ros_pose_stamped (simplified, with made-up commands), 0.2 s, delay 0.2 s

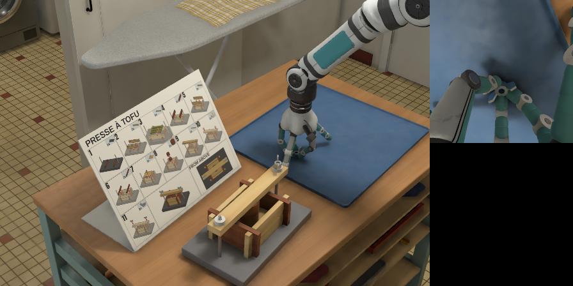R 658 -55 19, 0 0 -100, 99 -14 0, 12, tips 0 -14 145, 110 -36 132, 8 12 146, -8 12 146, -109 -35 133. Base. Camera 42 1256 1086, 46 -67 -59, -83 -56 -1
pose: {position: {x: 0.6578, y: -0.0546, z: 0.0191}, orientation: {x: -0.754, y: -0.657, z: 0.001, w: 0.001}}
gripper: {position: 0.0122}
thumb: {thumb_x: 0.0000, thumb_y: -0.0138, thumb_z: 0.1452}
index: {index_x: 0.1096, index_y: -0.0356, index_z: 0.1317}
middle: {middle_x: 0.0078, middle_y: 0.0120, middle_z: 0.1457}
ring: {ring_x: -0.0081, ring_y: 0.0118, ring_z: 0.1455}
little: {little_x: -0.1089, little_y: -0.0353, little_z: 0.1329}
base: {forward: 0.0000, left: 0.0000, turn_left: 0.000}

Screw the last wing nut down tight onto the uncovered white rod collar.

pose: {position: {x: 0.6577, y: -0.0539, z: 0.0760}, orientation: {x: -0.754, y: -0.657, z: 0.001, w: 0.001}}
gripper: {position: 0.0000}
thumb: {thumb_x: 0.0000, thumb_y: 0.0064, thumb_z: 0.1312}
index: {index_x: 0.1002, index_y: -0.0324, index_z: 0.1390}
middle: {middle_x: -0.0033, middle_y: -0.0050, middle_z: 0.1337}
ring: {ring_x: 0.0024, ring_y: -0.0037, ring_z: 0.1341}
little: {little_x: -0.0985, little_y: -0.0321, little_z: 0.1408}
base: {forward: -0.0001, left: -0.0002, turn_left: 0.000}
